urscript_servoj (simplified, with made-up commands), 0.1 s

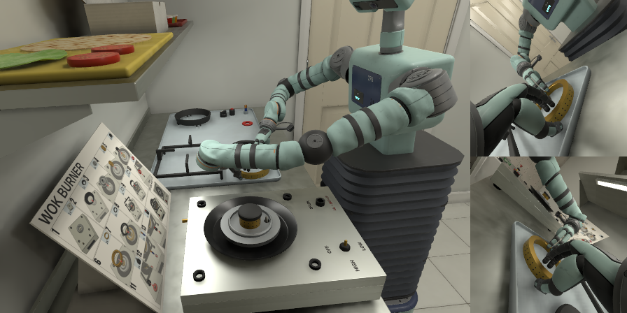R joints 47 52 -60 120 43 -44 45, 444 -45 23, 21 26 -94, 58 74 34, 29, tips 12 19 104, 20 60 105, 6 61 106. L joints 70 17 -35 34 146 -127 -58, 517 50 22, -21 -26 -94, 58 74 -33, 29, tips 12 -19 104, 20 -60 106, 6 -61 105. Torso joints 243. Base. Camera 606 900 537, -7 -88 -47, -99 10 -4
right: servoj([0.8206, 0.9155, -1.0390, 2.1026, 0.7504, -0.7651, 0.7834])
right: rq_move(162)
right: set_thumb([0.012, 0.019, 0.104])
right: set_index([0.020, 0.060, 0.105])
right: set_middle([0.006, 0.061, 0.106])
left: servoj([1.2173, 0.2937, -0.6162, 0.5986, 2.5535, -2.2159, -1.0141])
left: rq_move(164)
left: set_thumb([0.012, -0.019, 0.104])
left: set_index([0.020, -0.060, 0.106])
left: set_middle([0.006, -0.061, 0.105])
set_torso([0.243])
set_base([0.000, 0.000, 0.0000])

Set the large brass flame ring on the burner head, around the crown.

right: servoj([0.8155, 0.9094, -1.0398, 2.0936, 0.7420, -0.7565, 0.7793])
right: rq_move(167)
right: set_thumb([0.013, 0.020, 0.105])
right: set_index([0.020, 0.058, 0.105])
right: set_middle([0.006, 0.059, 0.105])
left: servoj([1.2177, 0.2863, -0.6148, 0.5823, 2.5521, -2.2164, -1.0248])
left: rq_move(166)
left: set_thumb([0.013, -0.020, 0.105])
left: set_index([0.020, -0.058, 0.105])
left: set_middle([0.006, -0.058, 0.105])
set_base([0.000, 0.000, -0.0002])
